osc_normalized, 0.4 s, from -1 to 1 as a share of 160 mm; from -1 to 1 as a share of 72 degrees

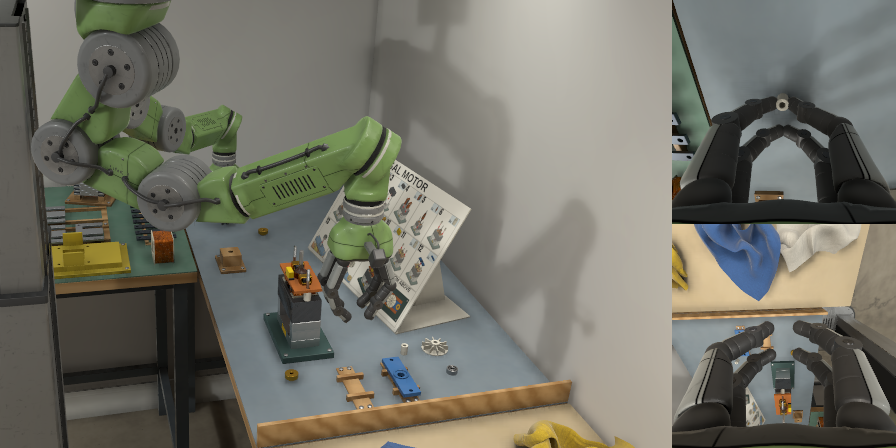R 391 -375 1075, 0 0 -100, -100 0 0, 20, tips 18 -18 147, 18 18 146, -18 18 147, -18 -18 147. L 342 532 821, 0 0 -100, 100 2 0, 8, tips 18 10 147, 18 -14 147, -18 -6 146, -18 5 145. Base. Camera 18 -1387 1703, 28 86 -42, 96 -28 7

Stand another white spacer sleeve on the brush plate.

[0.000, 0.002, 0.000, 0.000, 0.000, 0.000, 0.68, 0.000, 0.000, 0.000, 0.000, 0.000, 0.000, 0.000, 0.000, 0.000, 0.000, 0.000, 0.000, 0.064, -0.158, 0.361, 0.000, 0.000, 0.000, 1.00, 0.000, 0.000, 0.000, 0.000, 0.000, 0.000, 0.000, 0.000, 0.000, 0.000, 0.000, 0.000, 0.000, 0.000, 0.000]
